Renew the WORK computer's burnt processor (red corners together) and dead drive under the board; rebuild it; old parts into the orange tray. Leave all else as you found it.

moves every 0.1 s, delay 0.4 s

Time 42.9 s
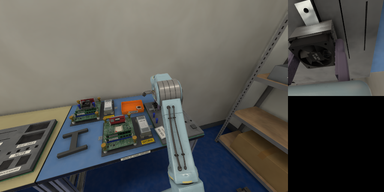C532 R519623414499600500473499596058e521551336

R473469478
R463473470
R458479465
R457483464
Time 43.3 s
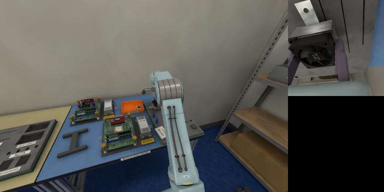C532 R517615413499600501473499596058e521549334

R457486463
R457488463
R457490464
R456492463
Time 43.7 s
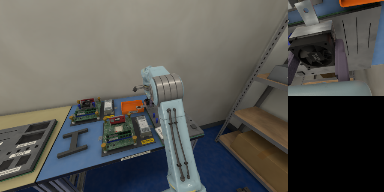C532 R501604399499600501473499596058e515540322

R455495463499499500500
R455498463
R456504464
R459508465
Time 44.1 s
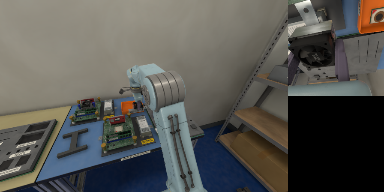C532 R482600383499600501473499596058e510534309

R470517474
R482525484e494502501
R492525494
R498519499
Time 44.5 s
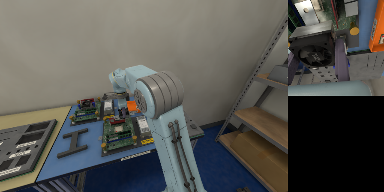C532 R463600367499600500472500596058e505531300

R500510500
hold
hold
hold
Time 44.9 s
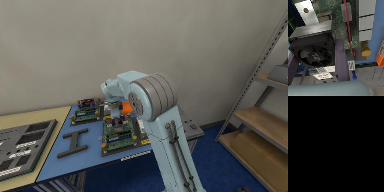C532 R455610360499600500472500596058e502532299

R500504500
R500510500
R500511500
R501509500
R500507500
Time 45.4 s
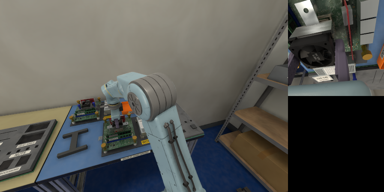C532 R455612361499600500472500596058e501532300

R500507500
hold
hold
hold
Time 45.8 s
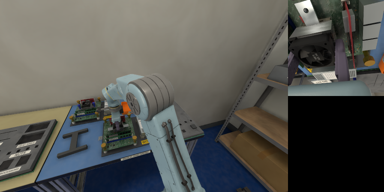C532 R456617361499600500472500596058e500533301

R500500500500500500510
R500500500500500500505
hold
hold
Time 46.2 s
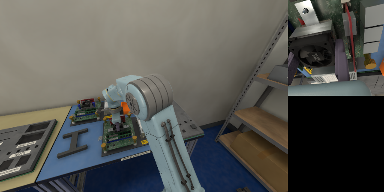C532 R456618361499600500472500596058e500533302

hold
hold
R500499501
R499496502
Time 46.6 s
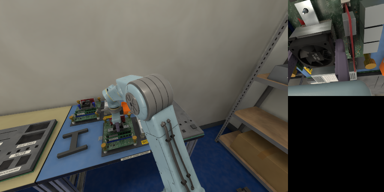C532 R456618361499600500472500596064e500533302

R500489501
R500481500500500500463
R501473501
R505471503
R520478509
R536488515
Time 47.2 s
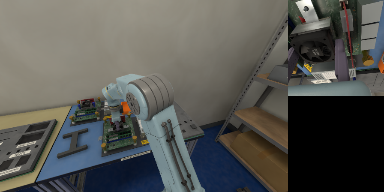C532 R456615361499600500472500596064e500533301

R547496521
R552501523
R554505524
R553507523
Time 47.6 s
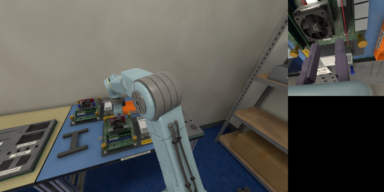C532 R462604364499600500472500596027e504531299

R554510524
R552512523
R549515522
R543517519
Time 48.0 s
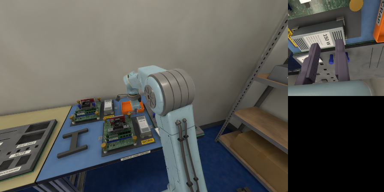C532 R484605374499600500472500596027e512530301

R530516513
R516514507
R506508503
R502503501
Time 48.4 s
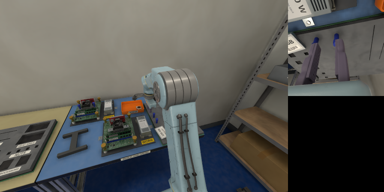C532 R507611384499600500472500596027e517531308

hold
hold
R500506500
R500512500
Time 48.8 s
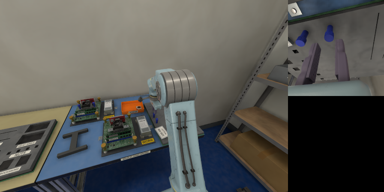C532 R513616387499600500472500596027e519533313

R500515500
R500513499
R500509497
R501505496
R501503497
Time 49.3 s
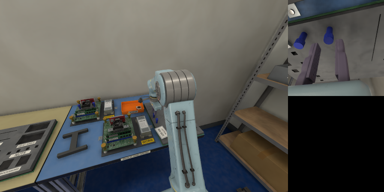C532 R513619387499600500472500596027e519534314

hold
hold
R500499500500500500474
hold
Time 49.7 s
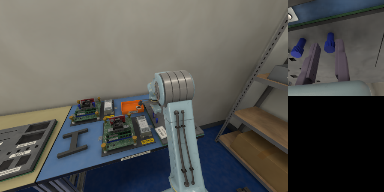C532 R513623386499600500472500596027e519535314

hold
hold
hold
hold
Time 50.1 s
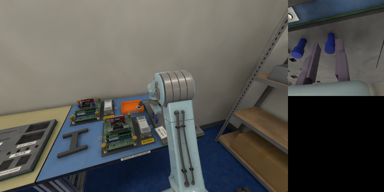C532 R513623386499600500472500596024e519535314

hold
hold
R500494500
R499488499
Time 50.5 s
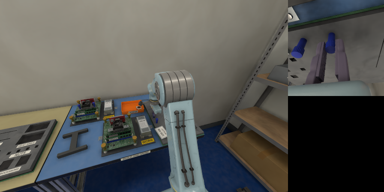C532 R513623386499600500472500596015e519534314

R494482496
R487480492
R474480485
R462482478
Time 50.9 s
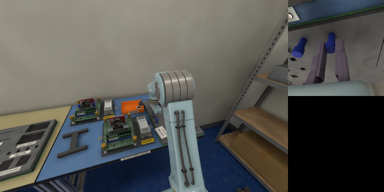C532 R513622386499600500472500596015e519534314

R456486473
R455489472
R453492472
R453495472
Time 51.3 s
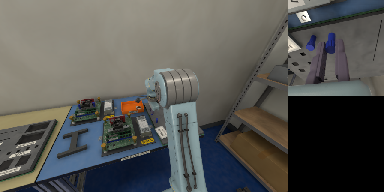C532 R507614382499600500472500596015e518531308

R456499474
R461503476500500500500
R472506483
R485508491
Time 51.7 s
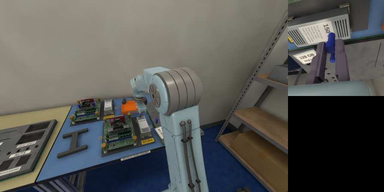C532 R487609370499600500472500596015e514528299

R494506497
hold
hold
R500500500
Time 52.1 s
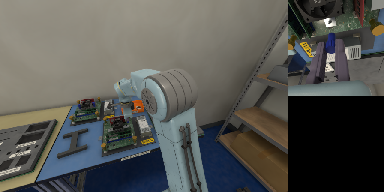C532 R471610360500600500473500596015e510528295

R500501500
R500507500
R500512500
R500513500
R500510500
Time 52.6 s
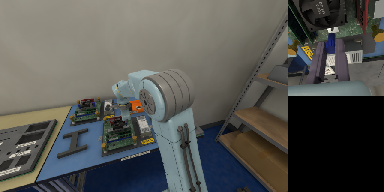C532 R469611359499600500473500596015e509528295

R500505500
hold
hold
R500504500
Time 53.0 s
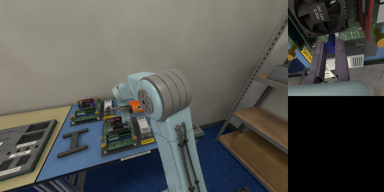C532 R469615359499600500473500596015e508529297

R500507500
R500511500
R500513500
R500513500
hold
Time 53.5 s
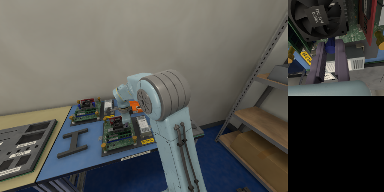C532 R469617359499600500473500596015e507529297

hold
R500509500
R500505500
R500501500
R500498500
hold
